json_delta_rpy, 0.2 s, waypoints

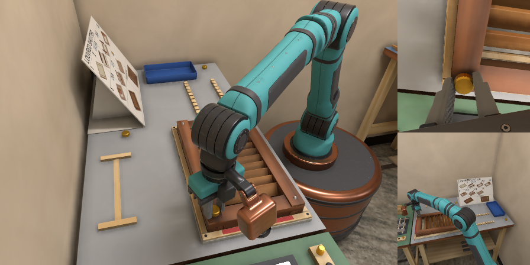R 688 580 73, 0 -1 -100, -91 -42 0, 25. Camera 793 966 607, -13 -77 -62, -99 16 2

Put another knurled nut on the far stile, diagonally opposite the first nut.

{"arm": {"position": {"x": -0.2, "y": -0.4, "z": -2.2}, "rotation": {"roll": 0.3, "pitch": -0.3, "yaw": -6.7}, "grip": 0.00}}
